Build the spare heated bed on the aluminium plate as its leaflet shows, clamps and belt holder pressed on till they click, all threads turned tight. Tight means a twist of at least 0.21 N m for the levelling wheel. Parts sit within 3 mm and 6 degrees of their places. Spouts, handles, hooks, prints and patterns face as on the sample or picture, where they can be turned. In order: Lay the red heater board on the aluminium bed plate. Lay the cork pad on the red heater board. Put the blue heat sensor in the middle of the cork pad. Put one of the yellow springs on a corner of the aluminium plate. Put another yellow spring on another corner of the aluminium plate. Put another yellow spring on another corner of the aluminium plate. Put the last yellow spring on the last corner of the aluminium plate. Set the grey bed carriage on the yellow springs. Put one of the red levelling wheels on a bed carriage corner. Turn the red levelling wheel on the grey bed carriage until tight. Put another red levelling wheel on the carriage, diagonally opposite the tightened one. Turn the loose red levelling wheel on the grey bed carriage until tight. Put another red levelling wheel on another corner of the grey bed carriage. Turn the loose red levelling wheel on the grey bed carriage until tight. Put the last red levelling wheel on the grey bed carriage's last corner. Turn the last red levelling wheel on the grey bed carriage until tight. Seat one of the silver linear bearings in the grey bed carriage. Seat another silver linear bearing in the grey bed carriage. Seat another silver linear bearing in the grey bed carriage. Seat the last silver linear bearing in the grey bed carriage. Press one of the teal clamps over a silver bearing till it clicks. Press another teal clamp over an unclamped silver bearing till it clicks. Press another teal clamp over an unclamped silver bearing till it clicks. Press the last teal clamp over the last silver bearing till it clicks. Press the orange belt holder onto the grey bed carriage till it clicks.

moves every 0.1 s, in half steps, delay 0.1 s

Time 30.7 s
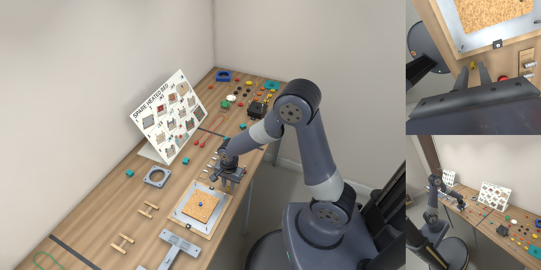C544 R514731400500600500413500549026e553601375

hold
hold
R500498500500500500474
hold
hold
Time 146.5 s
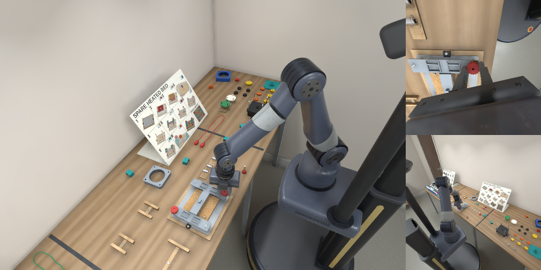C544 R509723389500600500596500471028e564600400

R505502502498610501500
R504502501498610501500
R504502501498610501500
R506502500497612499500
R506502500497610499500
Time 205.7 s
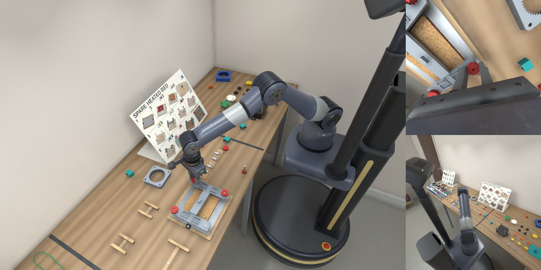C544 R479724406500600500440500580028e550628433

hold
R503496501500500500500
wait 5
R503496503
hold
hold
R503496503500500500510
R503496503500500500509
hold
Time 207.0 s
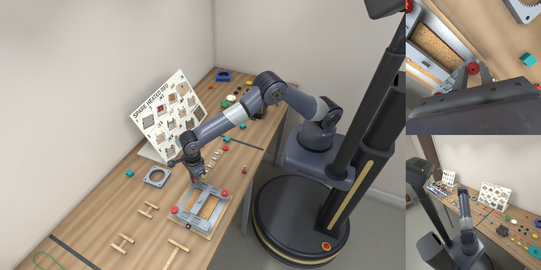C544 R479723406500600500443500582033e550628433

hold
R503498501500474500500
R503498501501432502500
R501498502501402502500
R500498500502392499500
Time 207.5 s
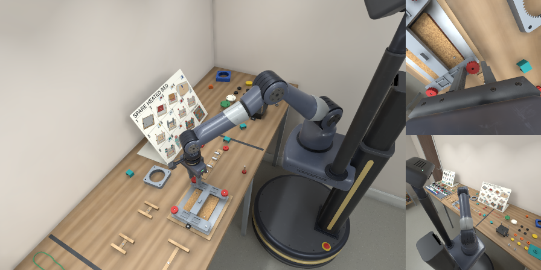C544 R479723406500600500425500567037e551627433

R503498501502390499500
R503498501500388500500
R503498501500390500500
R503498501500392500500
R503498501501392502500
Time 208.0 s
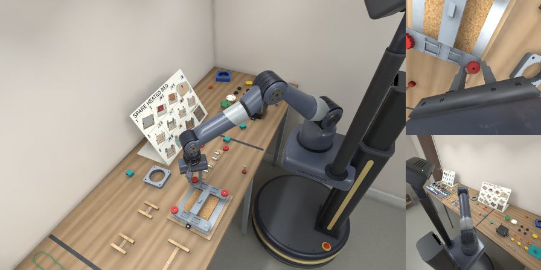C544 R479723406500600500405500470037e550628433

R503498501501390502500
R502498499502390499500
R500498500502388499500
R501498502500390500500
R503498501500390500500
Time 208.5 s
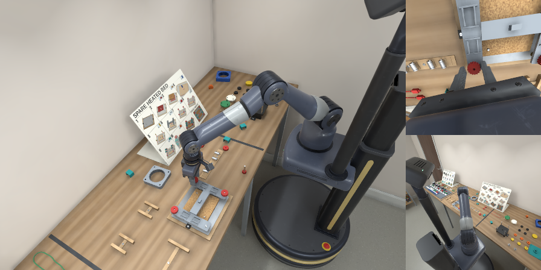C544 R479723406500600500477500403037e550628433

R503498501501392502500
R503498501501390502500
R503498501502390499500
R503498501502392499500
R502500499500390500500
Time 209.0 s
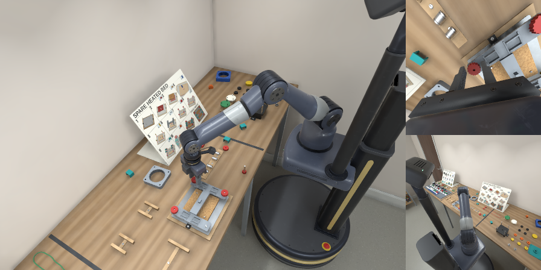C544 R479723406500600500572500430037e550628433

R503498501501390502500
R501498502501390502500
R503498501502390499500
R503498501502390499500
R502498499501390502500
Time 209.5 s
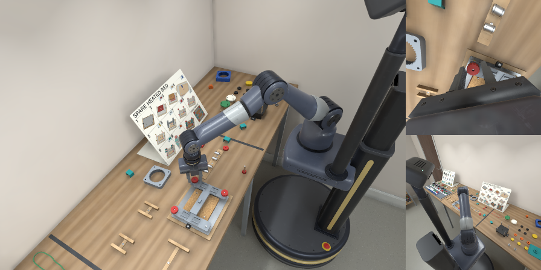C544 R479723406500600500596500526037e550628433

R502498499501390502500
R503498501500390500500
R501498502500390500500
R501498502500390500500
R503498501501416502500
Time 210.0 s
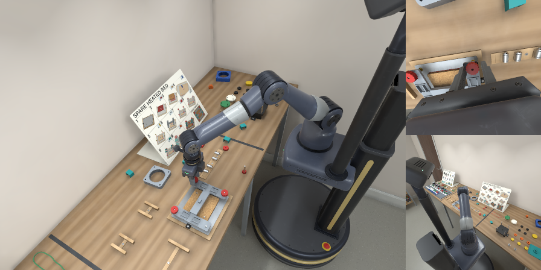C544 R479723406500600500526500596037e550628433

R503498501501458502500
hold
R502498499500500500500
R503498501500500500463
hold
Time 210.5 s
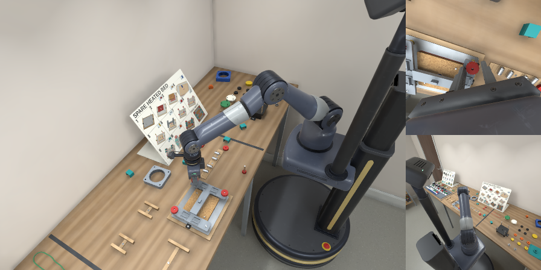C544 R479723406500600500488500599037e551627433

hold
R501498504
hold
hold
R501498504500526500500
R501498504500570500500
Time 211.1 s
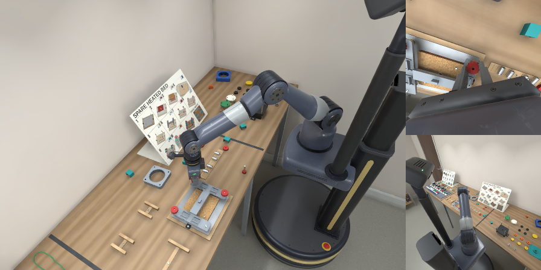C544 R479723406500600500490500600028e551627433

R501498504500600500500
R501498504500610500500
R501498504497612499500
R502498506497612499500
R502498506498612501500
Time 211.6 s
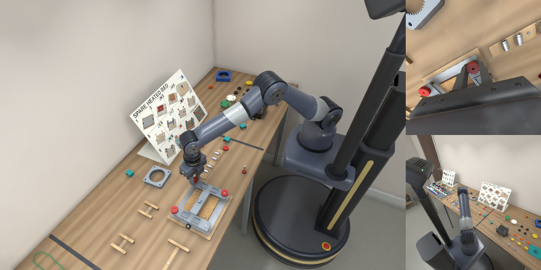C544 R479723406500600500574500567028e550628433

R502498506500610500500
R502498506500612500500
R503498508500614500500
R503498508498612501500
R504498507498610501500
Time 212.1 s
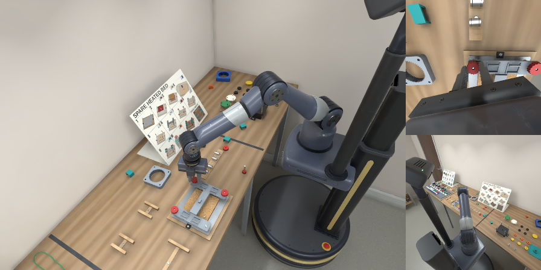C544 R478723406500600500596500471028e550628433

R504498507499610498500
R504498507499612498500
R506498506499612498500
R506498506499612498500
R506498504499612498500
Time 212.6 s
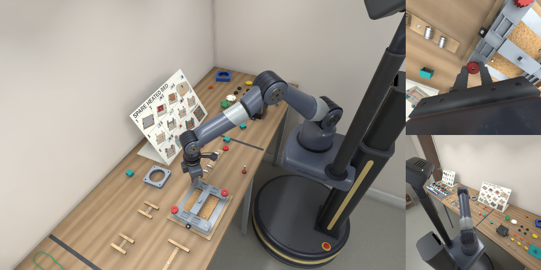C544 R478723406499600500524501403028e551628433

R506498504497612499500
R506498504497610499500
R506498504497612499500
R506498504497612499500
R505498502496612499500
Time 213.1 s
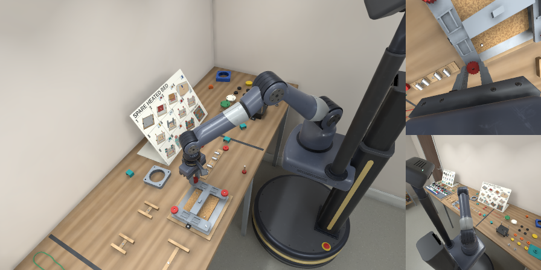C544 R478723406500600501429500430028e550628433

R505498502496612501500
R505498502498612501500
R505498502498610501500
R503498503498610501500
R503498501498614501500
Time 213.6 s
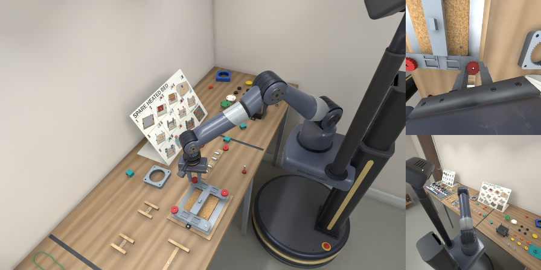C544 R479723406500600500403500525028e550628433

R503498501500614500500
R503498501500586500500
R501498502498540501500
R501498504498510501500
hold
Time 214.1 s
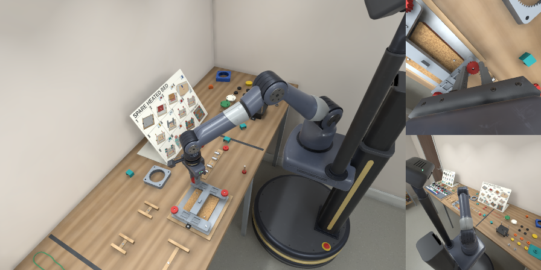C544 R479723406500600500443500582028e550628433

R501498504500500500500
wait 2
R501498502500498500510
R501498502500498500509
R503498501
hold
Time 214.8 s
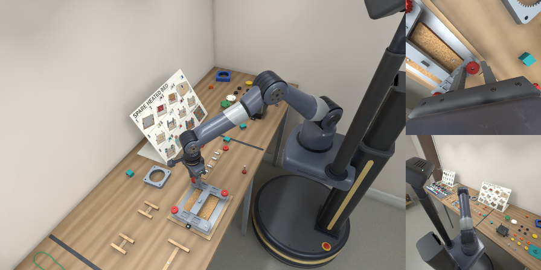C544 R479723406500600500443500582037e550628433

R503498501500476500500
R503498501500432500500
R503498501500400500500
R502498499500392500500
R500498500501390502500
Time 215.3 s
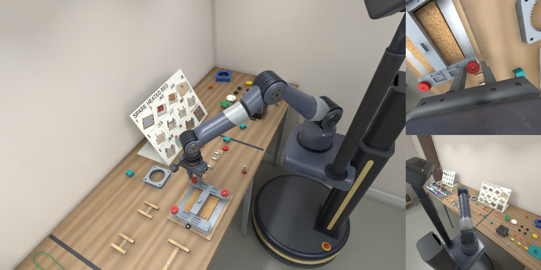C544 R479723406500600500413500550037e550628433

R503498501501388502500
R503498501502392499500
R503498501502392499500
R503498501500390500500
R503498501500390500500
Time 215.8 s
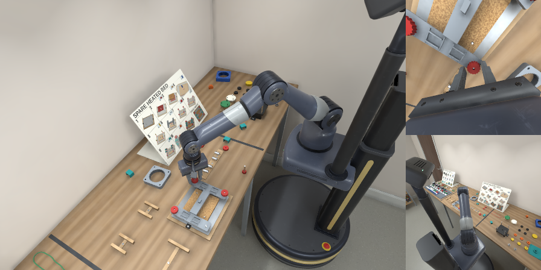C544 R479723406500600500413500451037e550628433

R501498502501390502500
R500498500501392502500
R503498501502392499500
R503498501502390499500
R502498499500392500500
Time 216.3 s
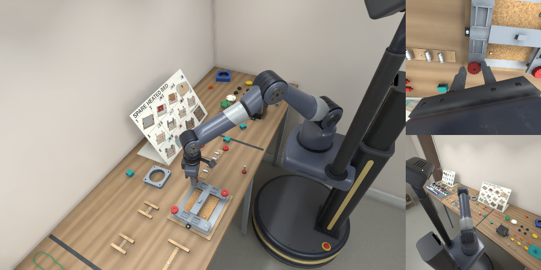C544 R479723406500600500498500400037e550628433

R503498501500390500500
R503498501503390501500
R503498501503390501500
R502498499500388500500
R501498502500390500500
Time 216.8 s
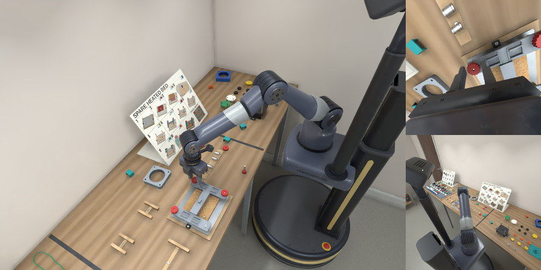C544 R479723406500600500584500446037e551628433

R501498502500392500500
R503498501501390502500
R503498501501390502500
R503498501503390501500
R503498501502390499500
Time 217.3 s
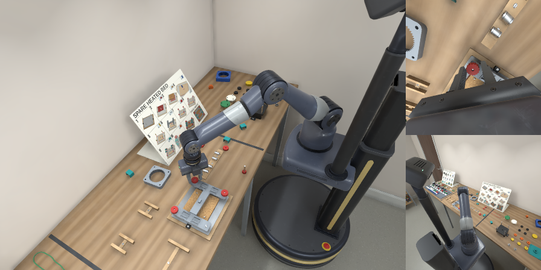C544 R479723406500600500589500545037e551627433

R502498499502390499500
R501498502500390500500
R503498501500390500500
R503498501501416502500
R502498499501458502500
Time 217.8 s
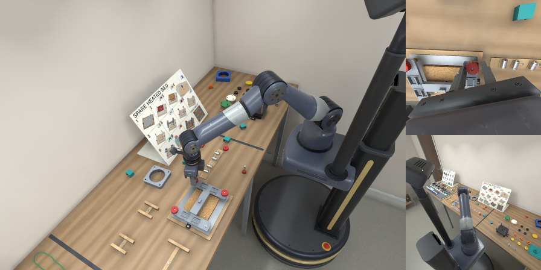C544 R479723407500600500507500600037e550628433

hold
hold
R503498501500500500463
hold
hold
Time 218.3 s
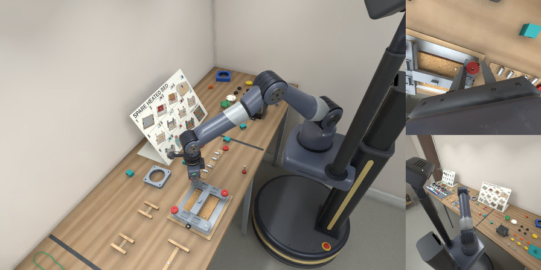C544 R479723406500600500488500599034e550628433

hold
R501498504500526500500
R501498504498570501500
R501498504498600501500
R501498504498610501500
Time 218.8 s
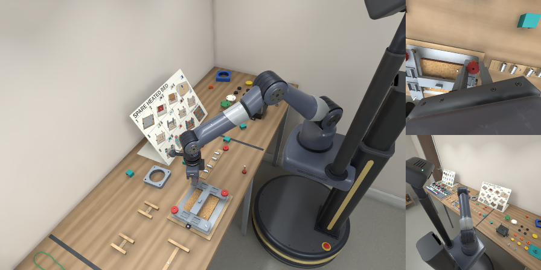C544 R479723406500600500512500599028e551628433

R501498504498610501500
R502498506498612501500
R502498506498612501500
R502498506498612501500
R502498506498610501500
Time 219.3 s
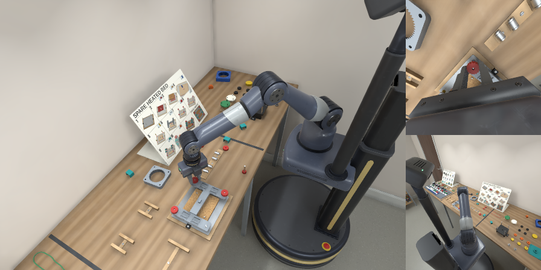C544 R479723406500600500591500541028e550628433

R502498506498612501500
R504498505500612500500
R504498505500612500500
R504498505500612500500
R504498507500612500500
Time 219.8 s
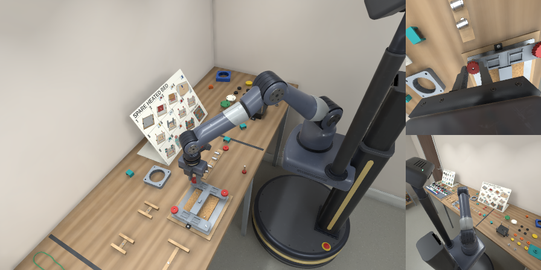C544 R478723406500600500582500443028e550628433

R504498505499612498500
R504498505497610499500
R506498504497612499500
R506498504497612499500
R506498504497612499500
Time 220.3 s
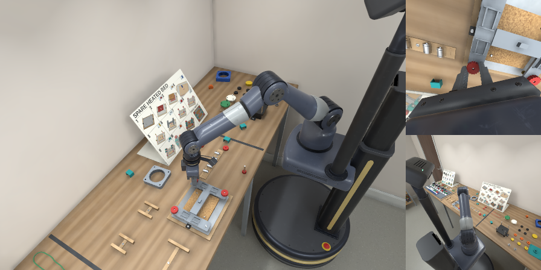C544 R478723406499600500493500400028e550628433

R506498504497610499500
R505498502497610499500
R505498502498612501500
R505498502498612501500
R503498503498612501500
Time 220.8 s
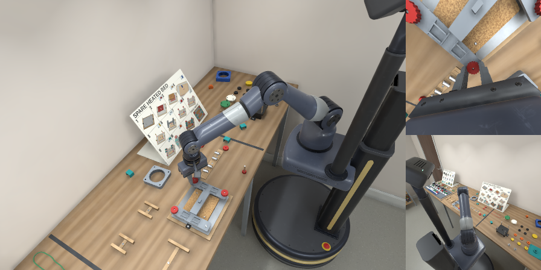C544 R478723406500600501411500454028e550628433

R503498503498610501500
R503498503498612501500
R503498503498612501500
R503498503498612501500
R503498503500586500500
